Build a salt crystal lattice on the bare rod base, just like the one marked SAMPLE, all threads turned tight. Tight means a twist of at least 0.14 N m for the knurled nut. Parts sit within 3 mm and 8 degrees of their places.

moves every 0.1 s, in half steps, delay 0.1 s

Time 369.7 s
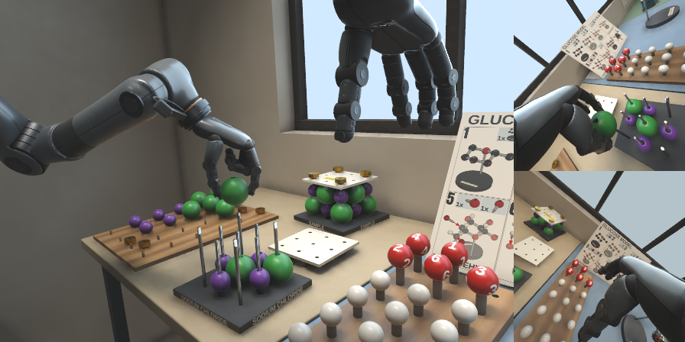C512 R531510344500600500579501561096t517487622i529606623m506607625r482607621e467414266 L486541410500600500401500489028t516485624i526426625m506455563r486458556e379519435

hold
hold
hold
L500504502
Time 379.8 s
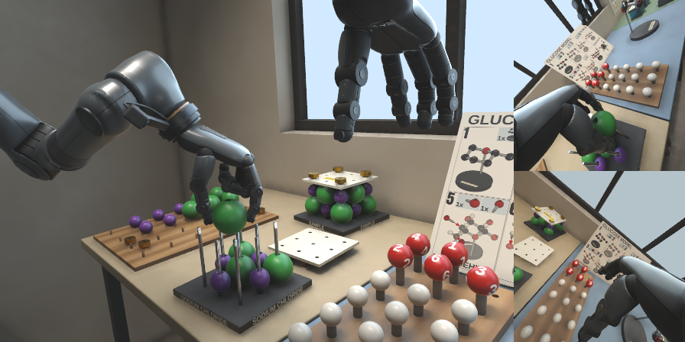C512 R531510344500600500579500561096t517487622i529606623m506607625r482607621e467414266 L486541378500600500401500489028t517485624i526426625m506455564r486457556e391520426

L504504504
L504506502
L502506500e503496506
L502510500
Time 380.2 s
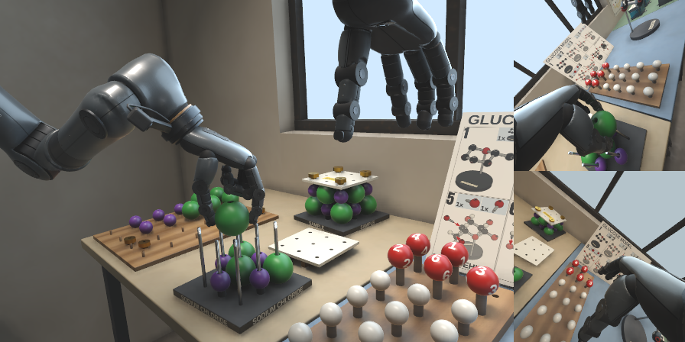C512 R531510344500600500579501561096t517487622i529606623m506607625r482607621e467414266 L487542379500600500401500489028t517485624i526426625m506455564r486457556e391520426

L500510500
L500510500
L500512500
L500512500
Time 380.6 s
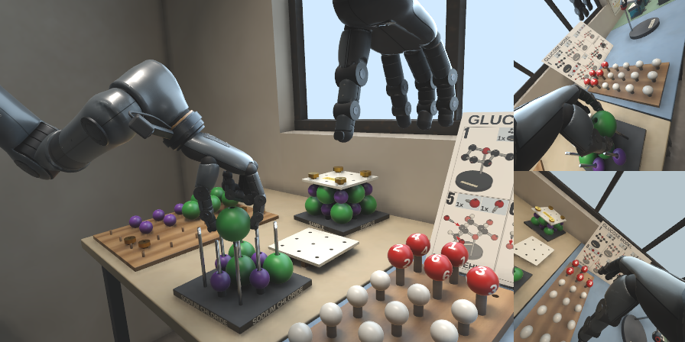C512 R531510344500600500579501561096t517487622i529606623m506607625r482607621e467414266 L487545379500600500401500489028t517485624i526426625m506455564r486457556e391519427

L500510500
hold
L498502500
hold
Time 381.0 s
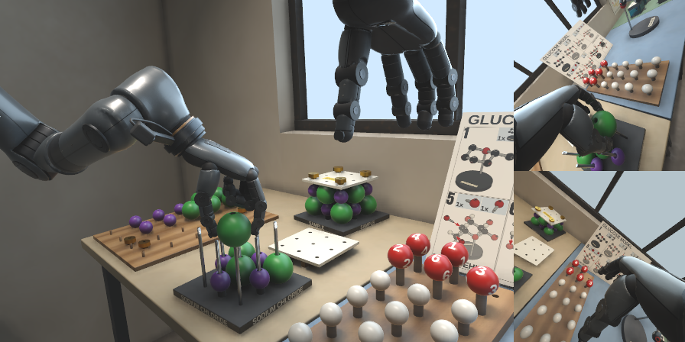C512 R531510344500600500579501561096t517487622i529606623m506607625r482607621e467414266 L487547379500600500401500489028t517485624i526426625m506455564r486457556e391520426

hold
L500520500
L500544500
L500562500
L500570502t502487499i499512498
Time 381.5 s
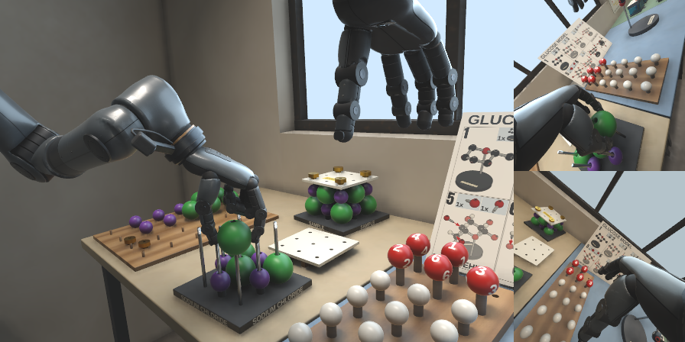C512 R531510344500600500579501561096t517487622i529606623m506607625r482607621e467414266 L487551379500600500401500489028t517485624i526426625m506455564r486457556e389521426

L498564500t501496500i500504500
L498550500t500501500i500499500
L500528500t500501500i500499500
Lt500502500i500499500
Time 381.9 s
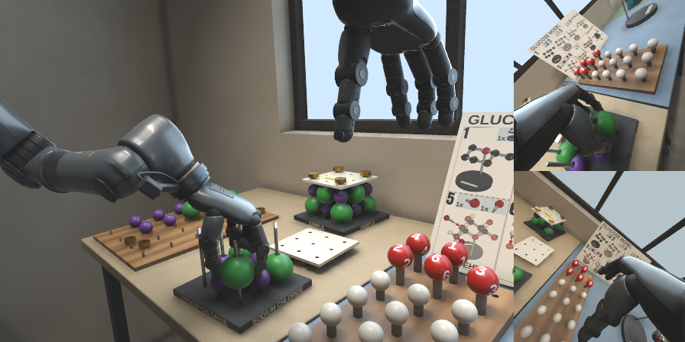C512 R531510344500600500579501561096t517487622i529606623m506607625r482607621e467414266 L487564379500600500401500489030t517486624i526425625m506455564r486457556e386523424

L500500500t500502500i500498500
Lt500505500i501494500m500500502r500501502
Lt500503500m500501505r500501505
Lt500501500m500500506r500501505
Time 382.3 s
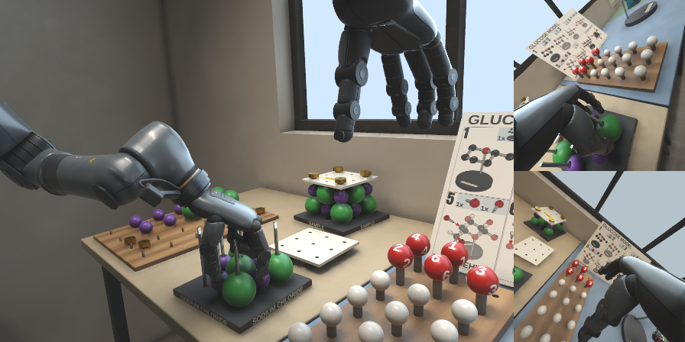C512 R531510344500600500579500561096t517487622i529606623m506607625r482607621e467414266 L487566379500600500401500489034t517489624i526422625m506455564r486457557e386523424

L500496500t500499500m500500506r500501505
L500480500m500500506r500501505
L498458502r500500502e509490511
L497432508r500501504e512484519
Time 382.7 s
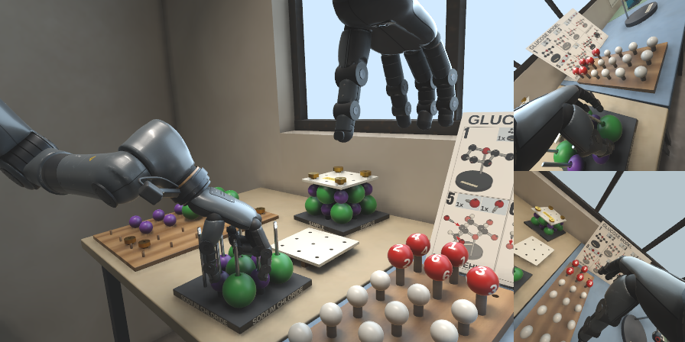C512 R531510344500600500579501561096t517487622i529606623m506607625r482607621e467414266 L487564379500600500401500489037t517490624i527418625m506456572r487459563e386523424

L494414521m500500501
L484416546m500500501r500501502
L476432568500504502500
L468460589500508502500
